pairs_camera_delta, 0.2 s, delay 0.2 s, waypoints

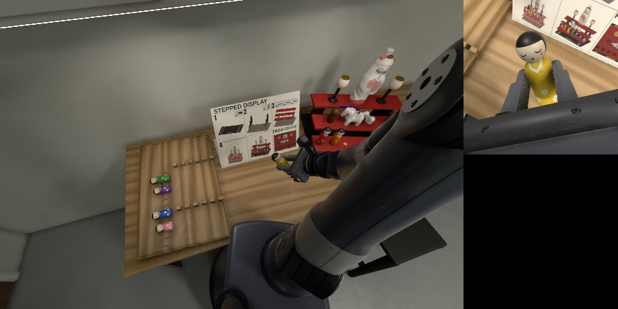R 185 32 678, -45 1 90, 55 -78 29, 31. Base. Head 6 57. Camera 825, 0 -54 -84

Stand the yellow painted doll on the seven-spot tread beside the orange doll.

position x=+100 y=-44 z=+5 rotation rx=+10.4 ry=+2.8 rz=+13.4 grip=-31 | base forward=+0 left=+0 turn_left=+0.0
